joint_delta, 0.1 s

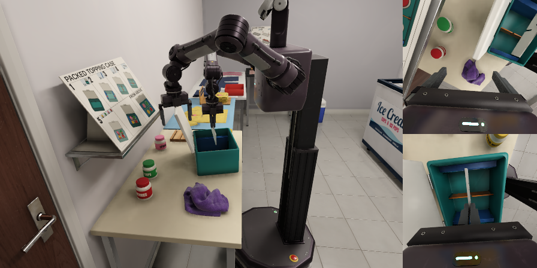R joints 107 27 -112 124 -70 5 91, 354 -73 215, 0 0 -100, -100 -7 0, 3. L joints 130 23 -129 94 -67 35 -95, 521 141 341, 0 0 -100, -94 -34 0, 110. Torso joints 821. Base. Camera 397 1132 736, 2 -90 -43, -100 1 -5

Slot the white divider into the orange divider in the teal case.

R496500497500502494500497 B500500500
